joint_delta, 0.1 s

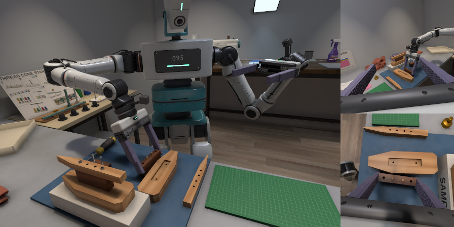R joints 91 50 -99 113 -94 58 3, 471 -122 46, 20 35 -91, 86 -50 0, 99. L joints 8 26 43 129 -68 91 -28, 367 234 289, 46 -88 -7, -89 -46 2, 128. Torso joints 300. Camera 982 -40 422, -92 -1 -38, 1 100 -6

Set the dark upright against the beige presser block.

R517500515501522521497490
